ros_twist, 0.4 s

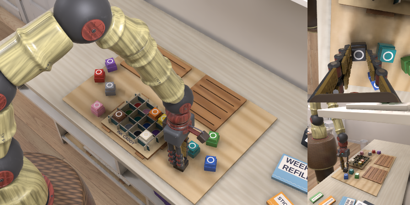R 327 -364 880, 0 0 -100, 93 -37 0, 29. Base. Camera -449 -526 2109, 61 18 -77, 20 -98 -7

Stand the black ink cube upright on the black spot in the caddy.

twist: {linear: {x: 0.003, y: 0.001, z: 0.027}, angular: {x: 0.00, y: 0.00, z: 0.00}}
gripper: {position: 0.024}
cmd_vel: {linear: {x: 0.000, y: 0.000}, angular: {z: 0.000}}
